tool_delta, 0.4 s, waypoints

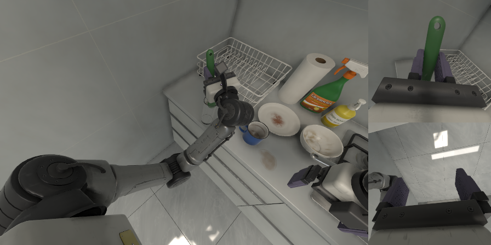R 286 336 18, 0 100 0, 67 0 -75, 94. L 90 308 391, -30 -4 95, 95 -15 29, 24. Camera 604, 0 85 53, 100 0 0

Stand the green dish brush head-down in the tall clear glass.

R500500500 L440491497500500500496
